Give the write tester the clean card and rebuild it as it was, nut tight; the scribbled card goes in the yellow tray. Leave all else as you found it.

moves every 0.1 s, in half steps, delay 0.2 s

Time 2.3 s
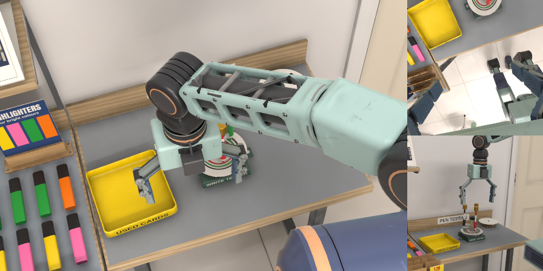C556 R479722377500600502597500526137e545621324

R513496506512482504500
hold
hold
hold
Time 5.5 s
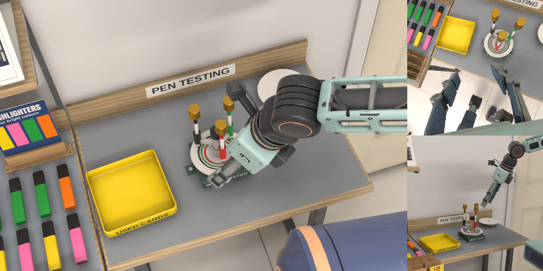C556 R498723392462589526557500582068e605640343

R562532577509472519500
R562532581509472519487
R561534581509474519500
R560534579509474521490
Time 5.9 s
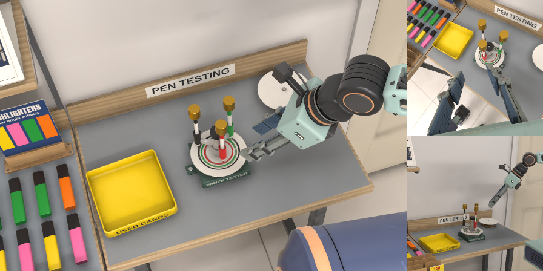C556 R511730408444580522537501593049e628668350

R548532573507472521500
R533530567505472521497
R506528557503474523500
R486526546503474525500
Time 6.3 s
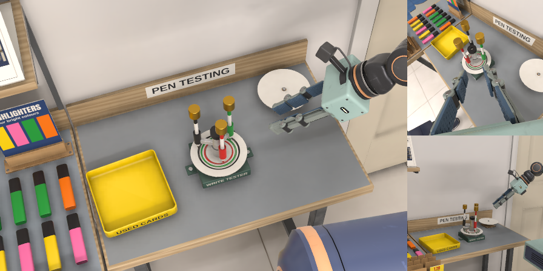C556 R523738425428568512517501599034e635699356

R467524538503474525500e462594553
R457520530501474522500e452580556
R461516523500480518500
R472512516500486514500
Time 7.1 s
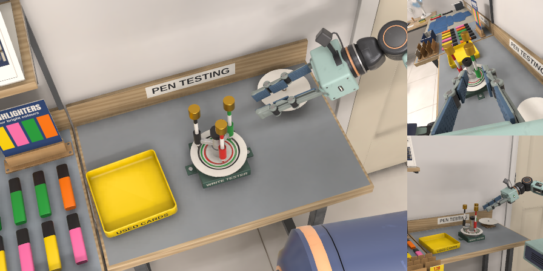C556 R514746438412545488486500599033e622726373

R482504500500500500497
R464510495500500500495
R450514493
R450512493
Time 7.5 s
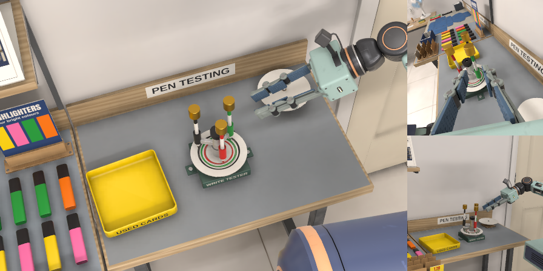C556 R511746437411545488487500599031e621726374

R455510492e484506514
R465508493e486508510
R480504497
hold
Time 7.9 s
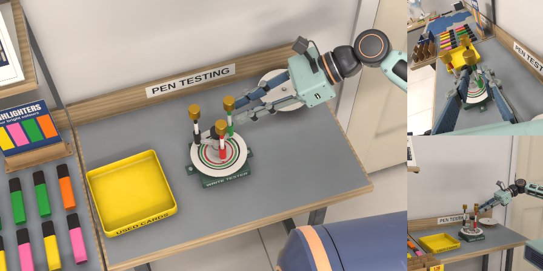C556 R501749436412545488487500599028e618727377

hold
R502498500500500500472
hold
hold
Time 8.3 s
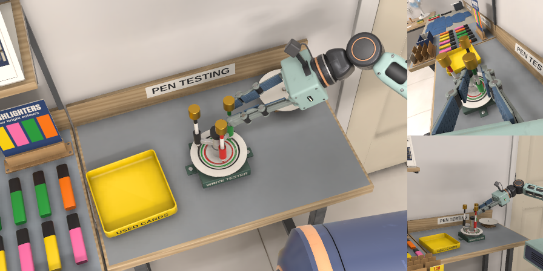C556 R499749435412545488487500599027e618727377

hold
hold
hold
R500496500
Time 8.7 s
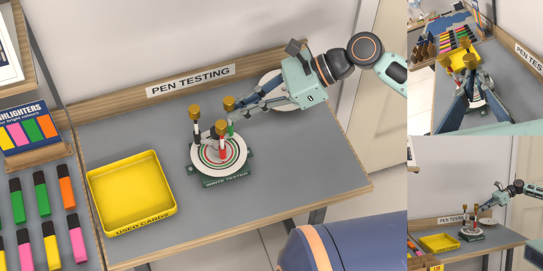C556 R499749435412545488487500599007e618727377

R500478500
R500454500
R500438500
R500432500
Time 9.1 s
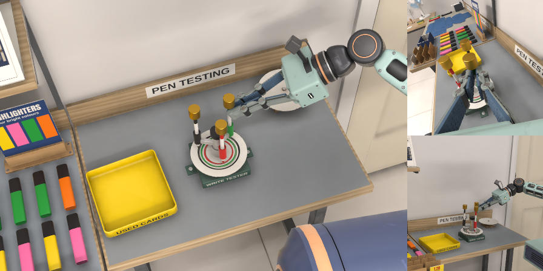C556 R499744436412545488487500599007e618724378

R500436498e497470508
R498448500e495480507
R498472500
R500490500
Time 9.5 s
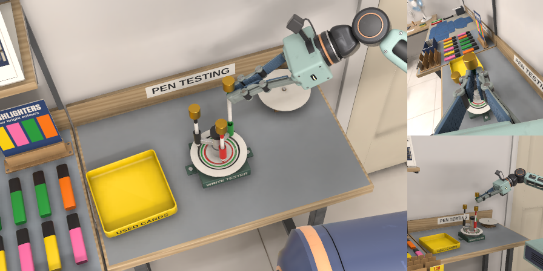C556 R499731435412546488487500599007e618716379

hold
hold
R508498499501506494500
R518496500502514486500
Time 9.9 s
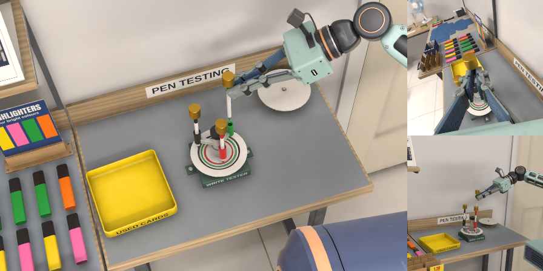C556 R499730435412545488487500599007e618716379

R528494500501520478500
R532494500500524474500
R532492500500526472500
R532494500498526471500
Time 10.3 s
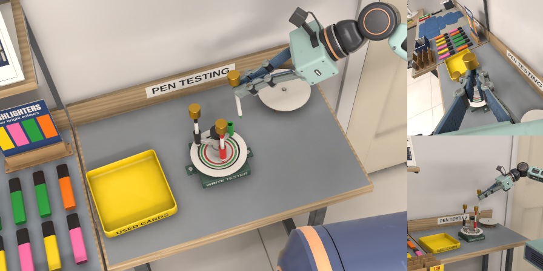C556 R505729436418558501501500600007e623703374

R532494500496526471500
R532494502496526471500e489412476
R528500502494526471500e480416481
R522508501494524473500
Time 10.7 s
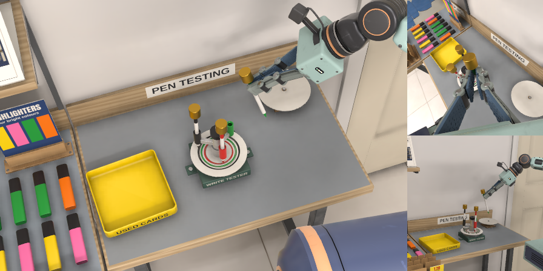C556 R512727436435574514521500598007e623682368

R518516500491526475500
R514522500489526474500
R510530499489526474500
R508536501487526474500
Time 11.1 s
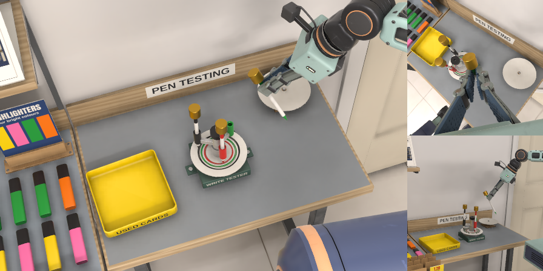C556 R516730436454587520540500592007e615665365

R504538501485526476500
R504538501485526476500
R504540501485526476500
R504540501485526478500e441496534
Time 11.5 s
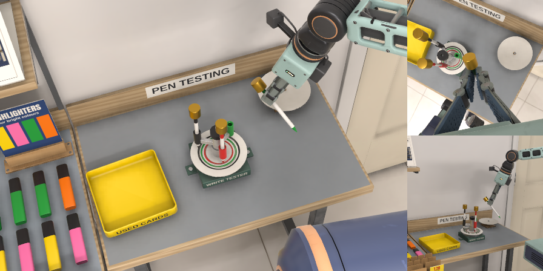C556 R517738436473595517555501583007e605657368

R504542501483526479500
R506542503480526481500
R506542503480526481500
R506542503480526483500
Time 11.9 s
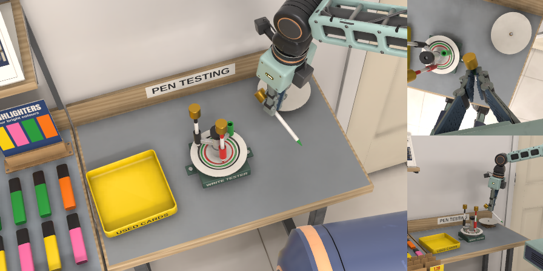C556 R519748436494600506573500569007e588656378

R506542503478526483500
R508544503478526485500
R505544505478526485500e460552541
R507544505478526487500
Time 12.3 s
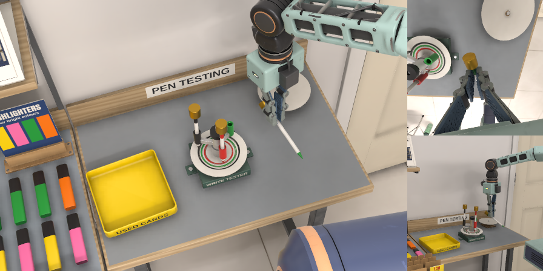C556 R520757437505599491584500555007e580662385

R505554507475526489500
R503558505477524491500
R501552504481520491500
R500540502487514494500
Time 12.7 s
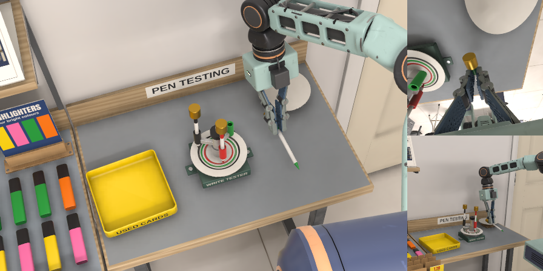C556 R521769438511594469594500535007e568678396

R500522500494506497500
R500506500500502500500
hold
hold
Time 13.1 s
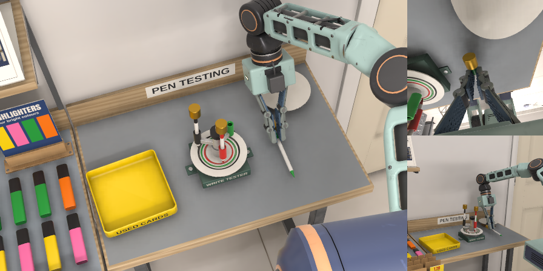C556 R521775438511592462596500528007e565685398

R500512500
R500526498
R500528498
R500520498e503518506
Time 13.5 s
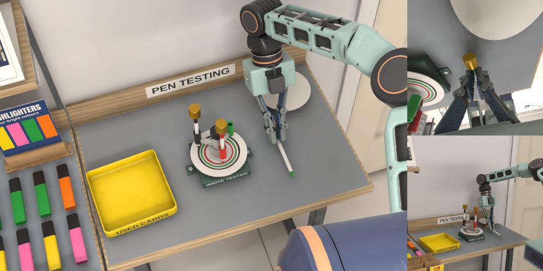C556 R521777438511592462596500528007e565685398

R500510500500500500500e503514505
Re500504502
hold
hold
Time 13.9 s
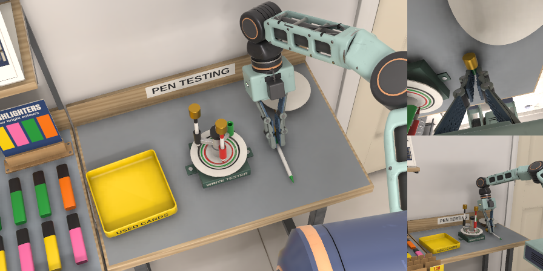C556 R521780438511592462596500528007e565688399

R500502498500500500521
hold
hold
hold
hold
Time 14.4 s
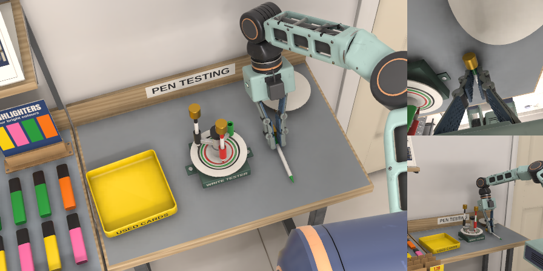C556 R521781438511592462596500528021e565688399

hold
R500484500
R500458500
R499444496508492503500
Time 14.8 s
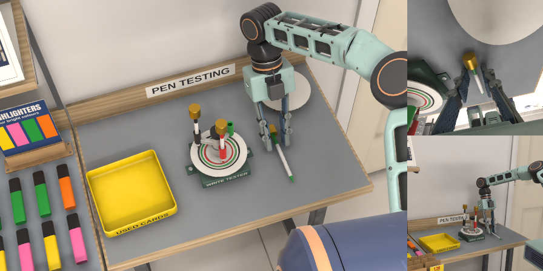C556 R521780438511592462596500528028e565687399

R495448491517484506500
R496456485523478509500
R496466483523474509500e543440466
R496472485523474511500e545448466
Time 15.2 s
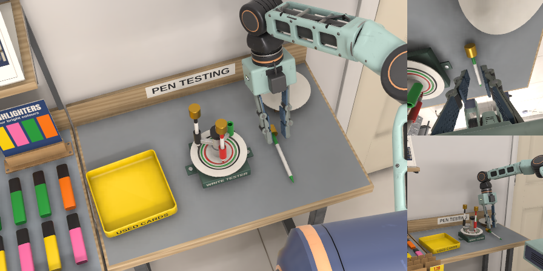C556 R521769437511595471593500536028e571674394

R496474487522476513500e545452464
R498474486522476515500
R498474486522474515500
R498474486520474517500
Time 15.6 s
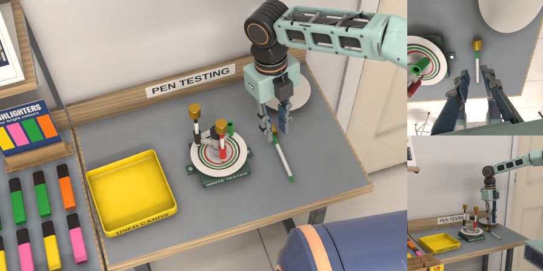C556 R520763433506599491584500554028e581663385

R498474486520476517500
R500474488520476519500
R498474488517474521500
R500476488515474520500e564502462
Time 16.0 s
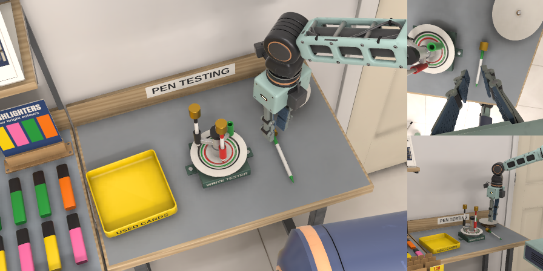C556 R519757430494599508573499569028e591655375

R500476488515474520500e566510463
R500476488515476522500e568518463
R499476490515476522500
R499478492513474524500
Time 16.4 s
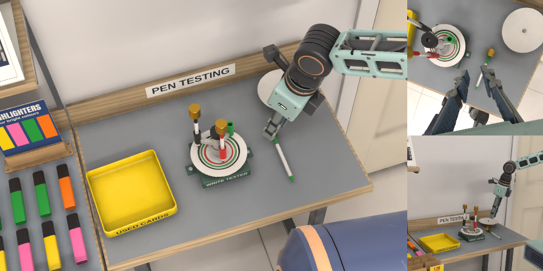C556 R519752428476595517558500582028e606656366

R499478490511474524500
R501478490511474526500
R499476492511474526500
R499478492509474525500
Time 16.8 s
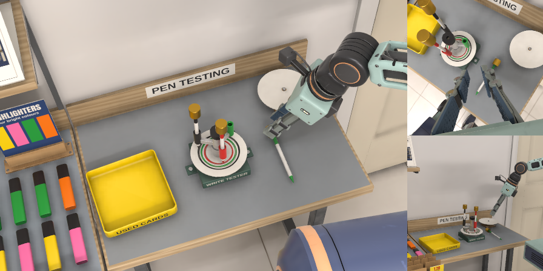C556 R519746425456587520541500591028e621667360

R495482493507474525500
R491488495504476527500
R485496494504476527500
R476504497504474527500
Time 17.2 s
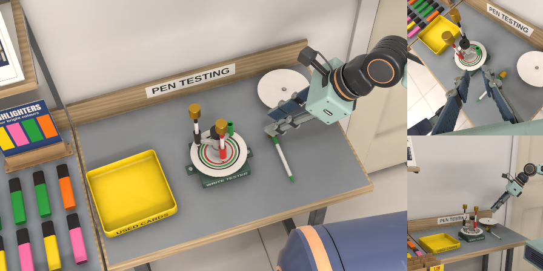C556 R518742424436576515522500597028e632686358

R470510498502474527500e500614526
R466514499500474528500
R466516497498474528500
R468516498499478524500
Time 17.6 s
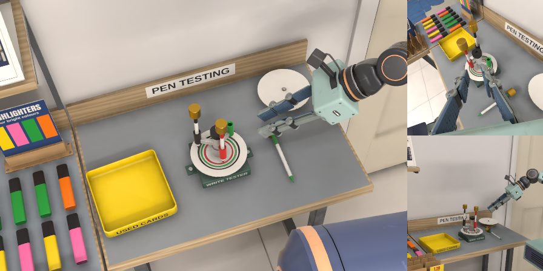C556 R513743423420560503503500600028e632710362

R474514500500484518500
R484508500500490512500
hold
R500500500500498500500
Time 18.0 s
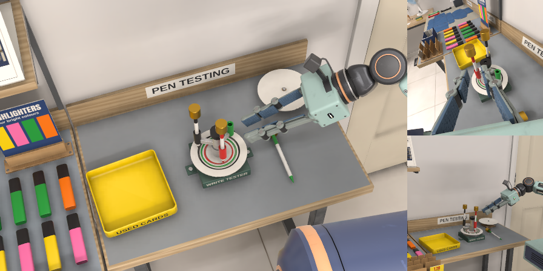C556 R507746423412546489488500599028e628725367

hold
hold
R476506497
R452514495
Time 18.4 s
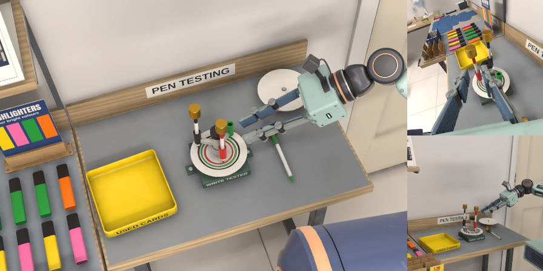C556 R506746423412545488486500599028e627725367

R444514494
R454510496
R474504496
R492502499
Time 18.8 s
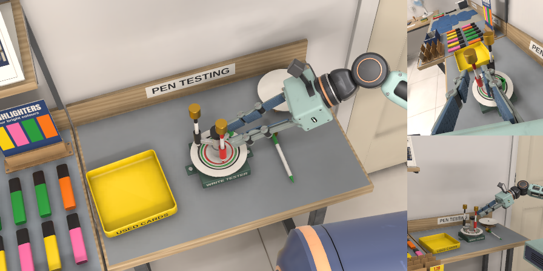C556 R498748422412545488486500599028e624724371

hold
R500500500500502500472
hold
hold
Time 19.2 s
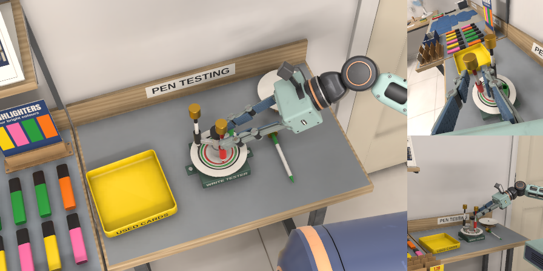C556 R495749421412545488486500599028e623724373

hold
hold
hold
R500496500
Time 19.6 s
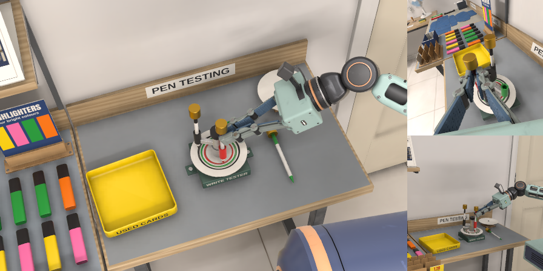C556 R495749421412546489487500599008e623724373

R500476500e497494504
R500454500e499484504
R500438500
R500432498
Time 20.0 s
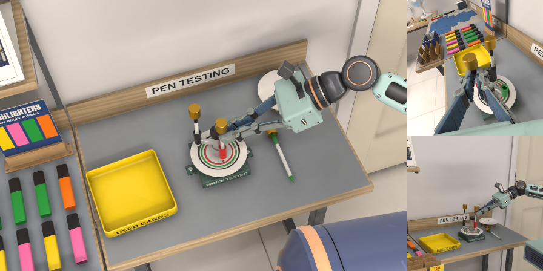C556 R495746421412546489487500599007e623722373

R500436498
R500448500500498502500
R500470502
hold
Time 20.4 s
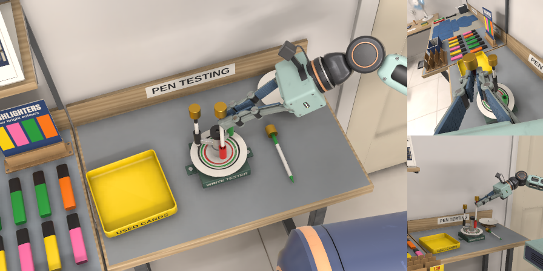C556 R495732421412546489487500599007e623714374

hold
hold
R512500500501506494500
R524498501502514486500
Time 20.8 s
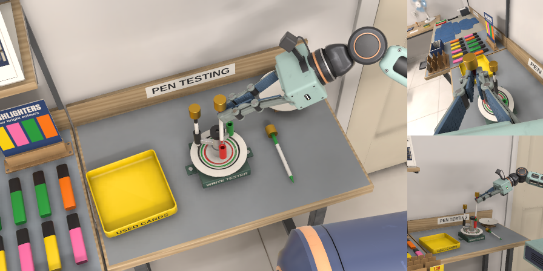C556 R495729421412545488486500599007e623714374

R534494501501520478500
R540494501500524474500e521414465
R544492502500524474500
R544492502500524474500
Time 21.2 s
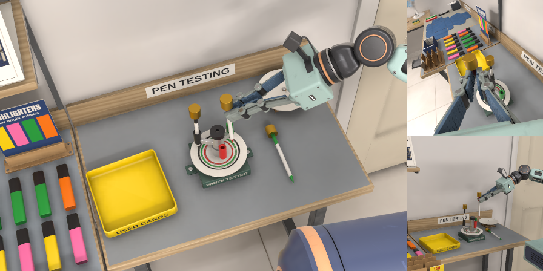C556 R500729422417556498498500600007e627699368

R542494504498524473500
R542496504496526473500
R540498505494526473500
R536504505492524473500
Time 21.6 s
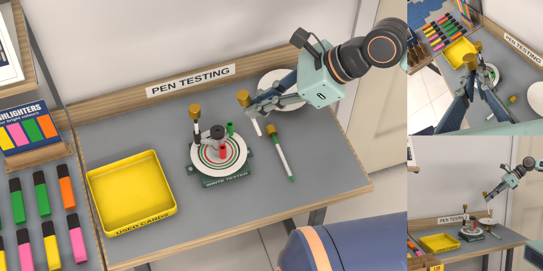C556 R510727422431571512517500599007e627678359

R531514508492524473500
R527520512491526475500e456432496
R520526513489526474500e451440505
R518532515489526474500e444446514
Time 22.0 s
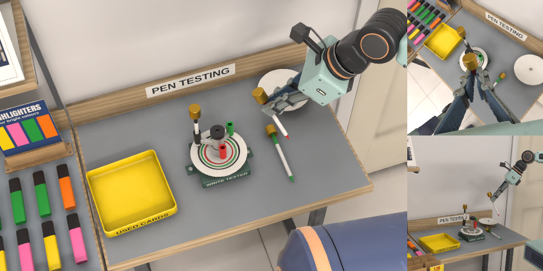C556 R518729424450584519536500593007e620661356

R516538516487526476500e438456522
R514538518487526478500e438466528
R514540518485526478500e437478534
R516540518485526478500e440488540
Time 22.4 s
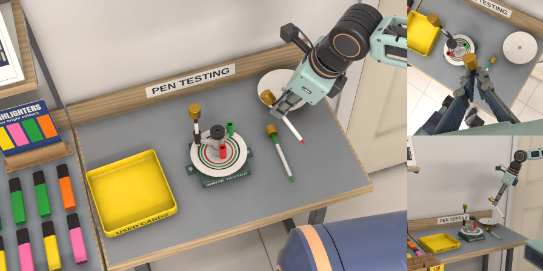C556 R522737427470594518554501584007e607652361

R515540520485524478500e443500545
R515540520483524479500
R514540518480526481500
R516540518480526481500
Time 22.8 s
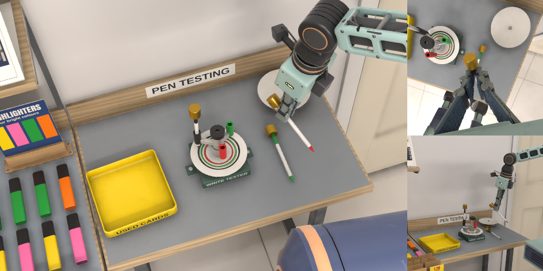C556 R525746431489599510569500573007e594652370

R515540520480526483500
R515542520480526485500
R517542521478524485500
R517544521478524485500
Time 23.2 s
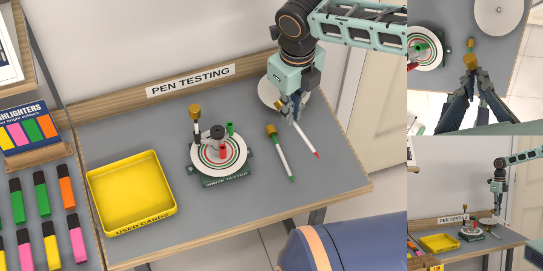C556 R528755436503600494582501557007e584659382

R513550520478526487500e465570550
R512558518477524489500
R509568511479522491500
R503570506483520492500
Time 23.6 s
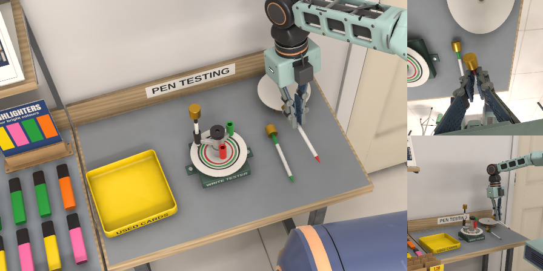C556 R532765440511596474592501540007e575675393

R500556502489512494500
R500540502496506499500
R500520500500502500500
hold
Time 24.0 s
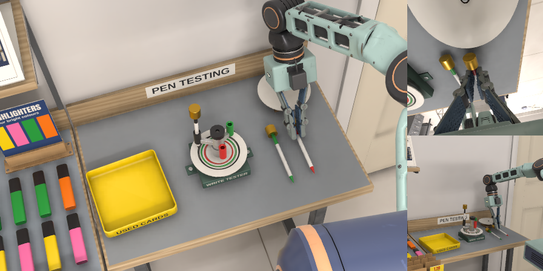C556 R533779441512592462596500529007e570687398

hold
hold
R500500502500500500521
hold
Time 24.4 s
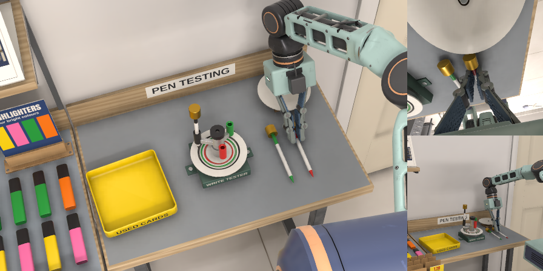C556 R533781441511592462596500528007e570687398

R500500500
hold
R500494500
R500472500502500500500
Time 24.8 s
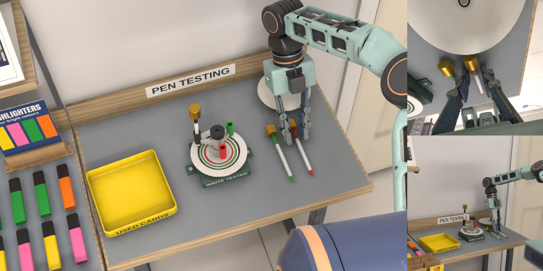C556 R533781441511592462596500528028e569687398

R498448498504496503500e514468488
R493444495511488506500
R487454494519480507500
R485462492525476509500
